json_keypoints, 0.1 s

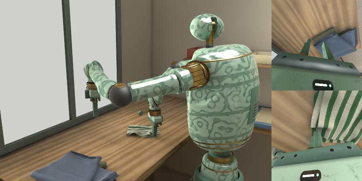R 398 -30 14, 1 0 -100, 75 -66 0, 0. L 518 352 236, 0 0 -100, -69 72 0, 39. Base. Camera -359 1367 685, 52 -82 -25, -84 -53 -1
{"right": {"points": [397.3, -30.2, 134.4, 390.4, -23.7, 14.4, 405.5, -36.9, 14.4]}, "left": {"points": [517.6, 352.0, 356.4, 497.0, 373.6, 236.5, 538.1, 331.0, 236.4]}, "base": [0.0, 0.0, 0.000]}

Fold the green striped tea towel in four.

{"right": {"points": [412.2, -22.6, 132.0, 405.6, -16.0, 12.0, 420.6, -29.2, 12.1]}, "left": {"points": [518.5, 352.1, 355.9, 497.7, 373.7, 236.0, 538.8, 331.0, 235.8]}, "base": [0.0, 0.1, 0.000]}
